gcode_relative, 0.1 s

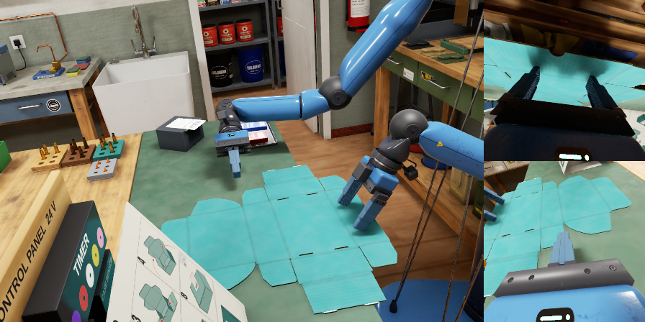R 636 -232 952, 23 87 -44, 97 -25 0, 0. L 451 36 923, 52 -11 -85, 21 98 0, 90. Base. Camera 893 715 1493, -25 -85 -46, -94 33 -11

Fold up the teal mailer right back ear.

T1 G91 G1 X0.0 Y0.0 Z0.0 A0.0 B0.0 C0.0 S1.3
T2 G91 G1 X0.6 Y0.2 Z-4.7
